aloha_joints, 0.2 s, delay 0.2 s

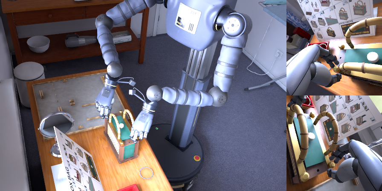R joints 53 32 -84 91 28 -51 53, 554 -75 149, 0 0 -100, 93 37 0, 22, tips 15 28 125, 24 65 126, 6 65 126, -10 40 65, -21 39 59. L joints 20 14 -37 94 -6 -78 54, 549 122 148, 0 0 -100, -96 -27 0, 22, tips 15 -28 125, 24 -65 125, 6 -65 125, -10 -40 65, -22 -39 58. Torso joints 899. Base. Camera 1247 684 1202, -58 -46 -67, -68 73 9
[0.350, 0.243, -0.650, 1.634, -0.109, -1.370, 0.938, 0.23, 0.015, -0.028, 0.125, 0.024, -0.065, 0.125, 0.006, -0.065, 0.125, -0.010, -0.040, 0.065, -0.022, -0.039, 0.058, 0.923, 0.550, -1.467, 1.584, 0.496, -0.890, 0.923, 0.22, 0.015, 0.028, 0.125, 0.024, 0.065, 0.126, 0.006, 0.065, 0.126, -0.010, 0.040, 0.065, -0.021, 0.039, 0.059, 0.899, 0.000, 0.000, 0.000]

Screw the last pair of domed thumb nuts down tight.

[0.352, 0.242, -0.651, 1.633, -0.109, -1.378, 0.935, 0.23, 0.015, -0.028, 0.125, 0.023, -0.065, 0.125, 0.006, -0.065, 0.125, -0.010, -0.040, 0.066, -0.022, -0.039, 0.060, 0.923, 0.554, -1.466, 1.581, 0.504, -0.879, 0.916, 0.23, 0.015, 0.029, 0.125, 0.024, 0.064, 0.126, 0.006, 0.065, 0.126, -0.010, 0.040, 0.065, -0.021, 0.039, 0.059, 0.899, 0.000, 0.000, 0.000]
